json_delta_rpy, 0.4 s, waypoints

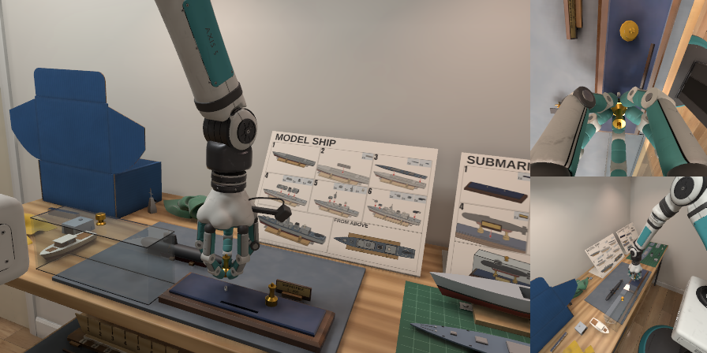R 501 -119 77, -1 0 -100, -74 67 0, 17, tips 0 -16 146, 16 -5 146, 10 13 146, -10 14 146, -15 -5 146. Camera -43 -455 421, 87 43 -26, 45 -89 5

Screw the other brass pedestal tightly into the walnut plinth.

{"arm": {"position": {"x": 0.2, "y": 0.0, "z": -22.2}, "grip": 0.01, "thumb": {"thumb_x": 0.0, "thumb_y": 5.3, "thumb_z": -2.9}, "index": {"index_x": -8.4, "index_y": 4.5, "index_z": -5.0}, "middle": {"middle_x": -5.1, "middle_y": -7.2, "middle_z": -4.8}, "ring": {"ring_x": 6.6, "ring_y": -6.7, "ring_z": -4.6}, "little": {"little_x": 9.2, "little_y": 1.2, "little_z": -4.9}}}
